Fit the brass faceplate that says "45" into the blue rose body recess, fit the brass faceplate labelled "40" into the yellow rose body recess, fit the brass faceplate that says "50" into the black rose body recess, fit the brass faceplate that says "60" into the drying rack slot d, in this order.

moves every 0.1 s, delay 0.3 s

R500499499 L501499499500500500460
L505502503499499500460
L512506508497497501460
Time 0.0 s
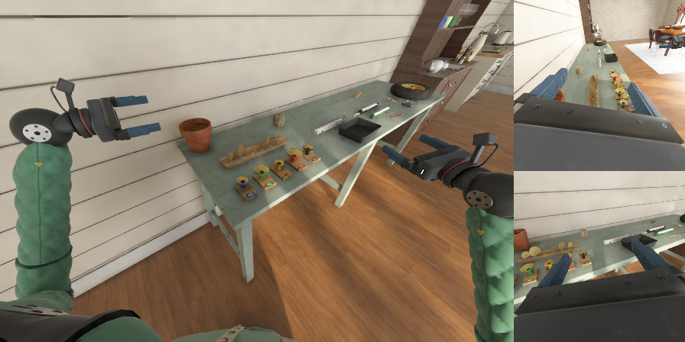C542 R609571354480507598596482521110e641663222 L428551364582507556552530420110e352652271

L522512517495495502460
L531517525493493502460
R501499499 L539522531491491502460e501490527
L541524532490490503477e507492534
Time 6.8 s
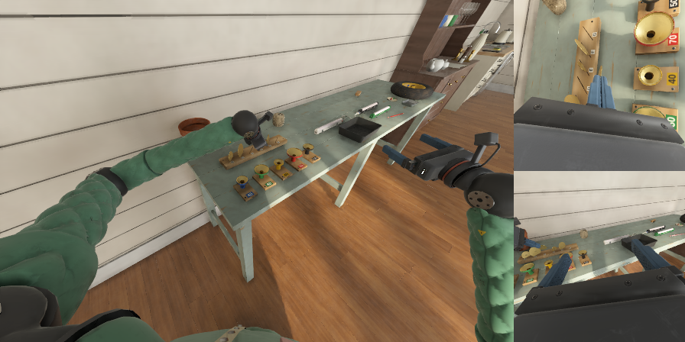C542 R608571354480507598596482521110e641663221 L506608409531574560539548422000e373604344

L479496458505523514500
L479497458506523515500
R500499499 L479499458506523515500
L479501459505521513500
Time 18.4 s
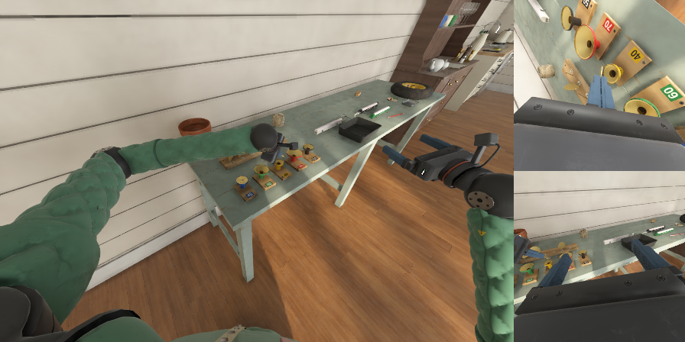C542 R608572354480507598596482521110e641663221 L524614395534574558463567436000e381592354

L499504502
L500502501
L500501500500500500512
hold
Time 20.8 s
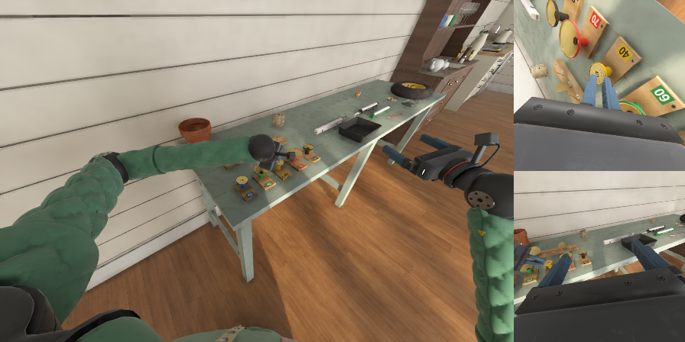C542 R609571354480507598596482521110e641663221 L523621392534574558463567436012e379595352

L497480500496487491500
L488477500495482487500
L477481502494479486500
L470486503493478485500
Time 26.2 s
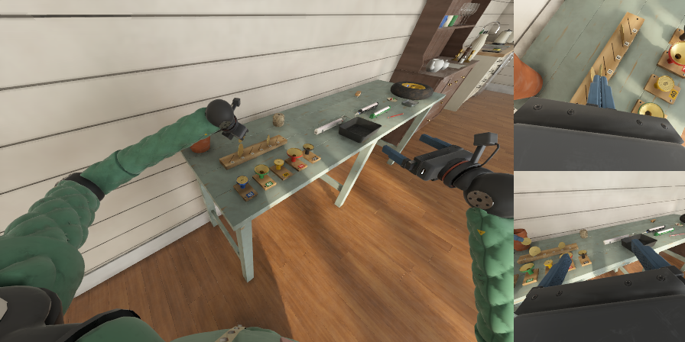C542 R609571354480507598596482521110e641663221 L486600412522574564579525444000e363603338

L551501505508523514500
L549503506508523514500
L549503506508523514500
L549504506508522514500
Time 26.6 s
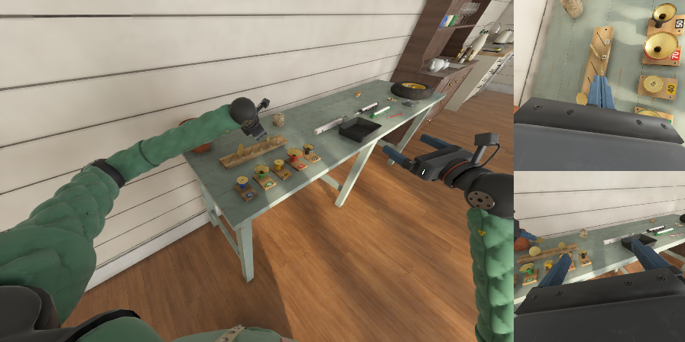C542 R609571354480507598596482521110e641663221 L507598415528572564549546426000e377598349

L548505505508522514500
L548505505508523514500
L548506506508523514500
L547507506508522513500
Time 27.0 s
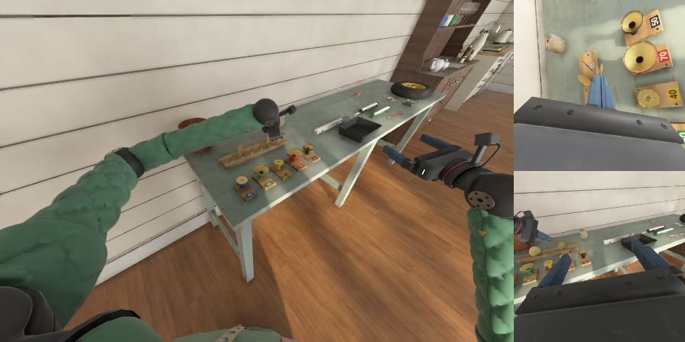C542 R609571354480507598596482521110e641663221 L528601417534571562512562422000e391593357

L546509506507519512500
L543511506506516509500
L532514505503509505500
L518513503501504502500
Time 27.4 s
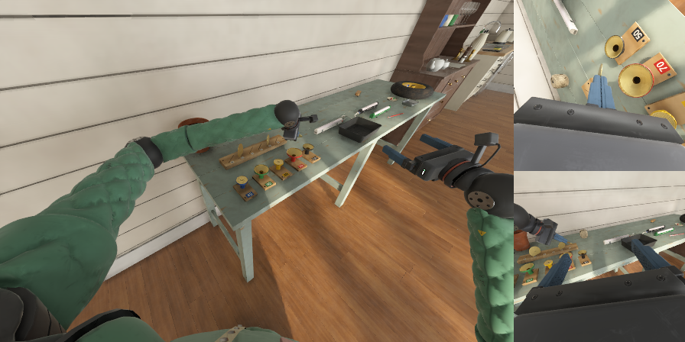C542 R608571353480507598596482521110e640663221 L549604420538572558474569432000e406587364

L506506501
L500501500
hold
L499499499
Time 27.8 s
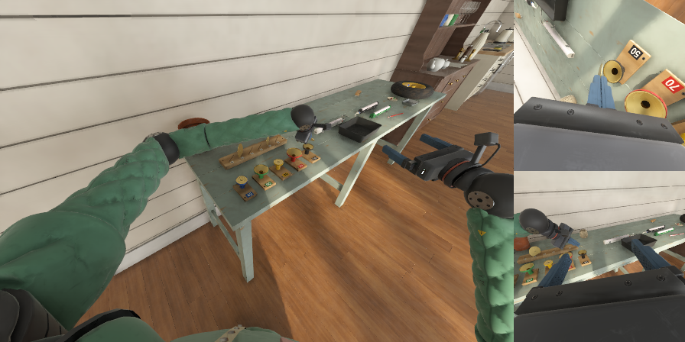C542 R608571353480507598596482521110e640663221 L563610422540572556458569441000e418586367

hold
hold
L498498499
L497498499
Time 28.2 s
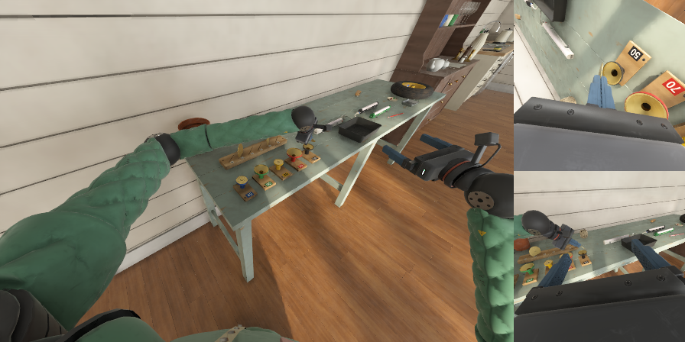C542 R608571353480507598596482521110e640663221 L563611423541572556458569441000e418586367

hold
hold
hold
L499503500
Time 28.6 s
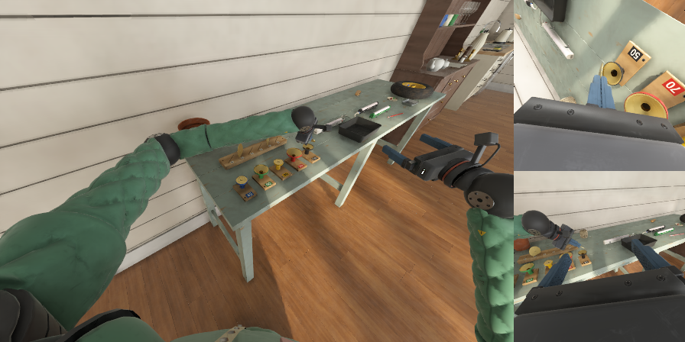C542 R608571353480507598596482521110e640663221 L563611423540572556458569441000e418586367

L499507500501500500500
L499509501
L500508501
L500506501
L501504501
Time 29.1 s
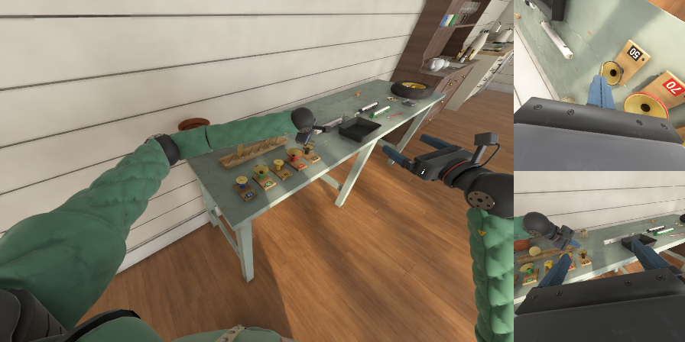C542 R608571353480507598596482521110e640663221 L563612423540572556458569442000e418587366

L500502501
L500501501500500500512
hold
hold
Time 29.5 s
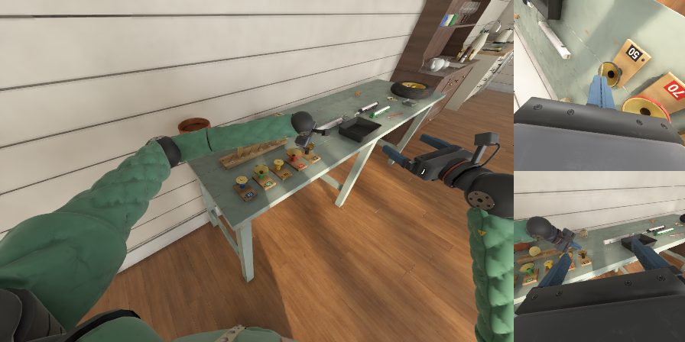C542 R608571353480507598596482521110e640663221 L564616424540572557458570442000e419589366

hold
hold
L498500498
L497502496
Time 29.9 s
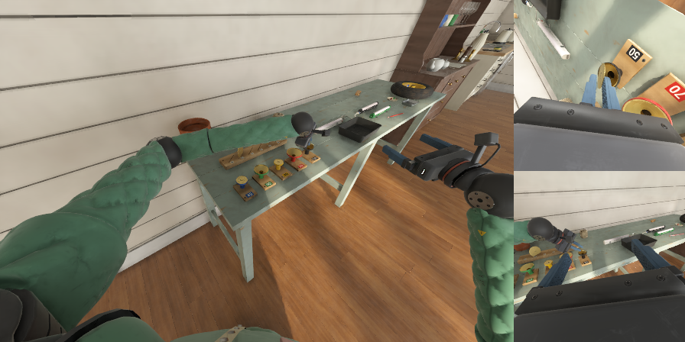C542 R608571353480507598596482521110e640663221 L564616424540572556458569442012e419589366

L497504495
L497504495
L497504495
L497504496
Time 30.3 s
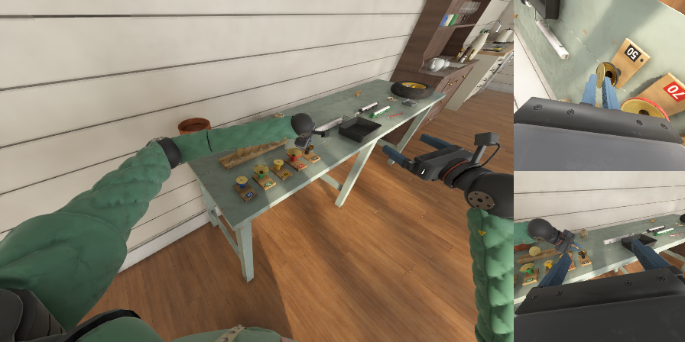C542 R608571353480507598596482521110e640663221 L563618423540572557458569442012e418590366

L497503496
L497502496
L496502496
L496501496
